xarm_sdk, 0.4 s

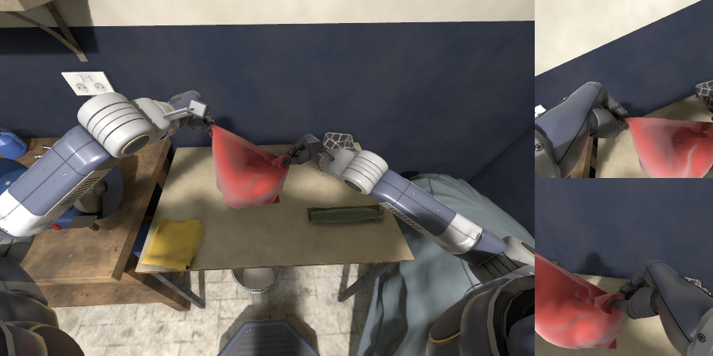R 546 -89 1068, 28 61 -74, 96 -14 24, 0, tips 15 37 125, 20 51 126, 5 51 126, -12 47 122, -28 49 109. L 545 109 1188, 36 -32 -88, -93 0 -38, 0, tips 8 -43 123, 18 -50 125, 4 -53 126, -13 -47 121, -28 -49 109. Base. Head -3 50. Camera 111 -4 1504, 64 -3 -77, -5 -100 0
right.set_servo_cartesian([546.3, -89.3, 1068.4, 162.3, -38.7, 92.8])
right.set_gripper_position(0)
right.move_thumb(14.7, 36.9, 125.1)
right.move_index(20.4, 51.1, 125.9)
right.move_middle(4.6, 50.6, 125.8)
right.move_ring(-12.3, 47.3, 122.0)
right.move_little(-28.1, 49.1, 109.4)
left.set_servo_cartesian([545.1, 108.9, 1188.3, -156.8, -17.2, -97.1])
left.set_gripper_position(0)
left.move_thumb(7.8, -43.2, 123.5)
left.move_index(17.8, -49.5, 125.2)
left.move_middle(4.2, -52.8, 126.5)
left.move_ring(-12.7, -46.8, 121.5)
left.move_little(-27.8, -48.8, 109.1)
base.move(0.0, 0.0, 0.0)
head.move(-3.1, 49.9)

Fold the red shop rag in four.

right.set_servo_cartesian([542.8, -74.6, 1044.5, 165.3, -46.4, 89.7])
right.move_thumb(17.3, 61.7, 115.3)
right.move_index(19.5, 36.5, 119.9)
right.move_middle(4.9, 43.7, 122.2)
right.move_ring(-12.3, 47.6, 121.6)
right.move_little(-27.1, 49.9, 109.4)
left.set_servo_cartesian([541.9, 96.2, 1202.7, -157.4, -14.8, -96.0])
left.move_thumb(17.9, -64.5, 114.5)
left.move_index(19.1, -35.8, 120.2)
left.move_middle(4.6, -44.8, 122.7)
left.move_ring(-12.7, -47.4, 121.5)
left.move_little(-27.7, -49.0, 109.1)
base.move(-0.1, 0.2, 0.0)
